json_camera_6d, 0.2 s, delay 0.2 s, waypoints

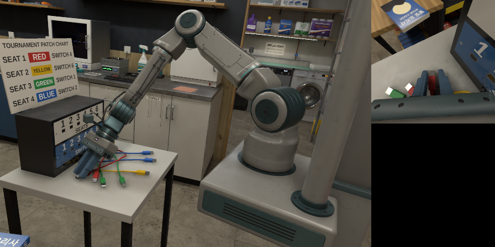R -316 147 809, -51 83 -25, -76 -29 59, 21. Base. Camera 453, 10 -94 -33
{"arm": {"position": [-0.316, 0.147, 0.809], "rotation": [-0.414, -0.484, -0.771, -0.757, -0.287, 0.587], "gripper": 0.021}, "base": [0.000, 0.000, 0.000]}

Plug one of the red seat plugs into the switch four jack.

{"arm": {"position": [-0.316, 0.147, 0.810], "rotation": [-0.439, -0.493, -0.751, -0.728, -0.295, 0.619], "gripper": 0.024}, "base": [0.000, 0.000, 0.000]}
